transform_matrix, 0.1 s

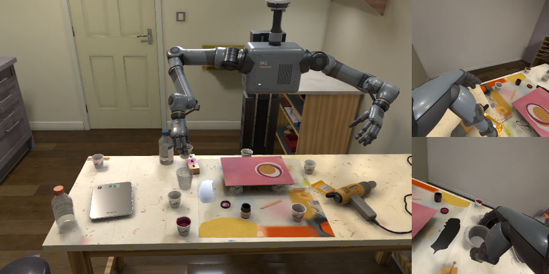R 458 -464 928, 11 21 -97, 97 -23 6, 43, tips 17 16 123, 26 75 124, 6 75 124, -13 41 62. L 558 245 1054, -10 -61 -79, -99 16 1, 96, tips 17 13 122, 29 -106 123, 6 -107 125, -18 -107 121. Base. Camera 1731 -465 1683, -88 6 -48, 6 100 1
right matrix: 0.205 0.972 0.113 0.458 0.951 -0.225 0.214 -0.464 0.233 0.064 -0.970 0.928; gripper: 0.043; thumb: 0.017 0.016 0.123; index: 0.026 0.075 0.124; middle: 0.006 0.075 0.124; ring: -0.013 0.041 0.062
left matrix: -0.123 -0.987 -0.103 0.558 -0.777 0.160 -0.609 0.245 0.617 0.005 -0.787 1.054; gripper: 0.096; thumb: 0.017 0.013 0.122; index: 0.029 -0.106 0.123; middle: 0.006 -0.107 0.125; ring: -0.018 -0.107 0.121
base: 0.000 0.000 0.000

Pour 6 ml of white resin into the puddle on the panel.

right matrix: 0.105 0.991 0.085 0.464 0.975 -0.119 0.188 -0.411 0.196 0.063 -0.979 0.929; gripper: 0.028; thumb: 0.017 0.020 0.123; index: 0.026 0.074 0.124; middle: 0.006 0.073 0.124
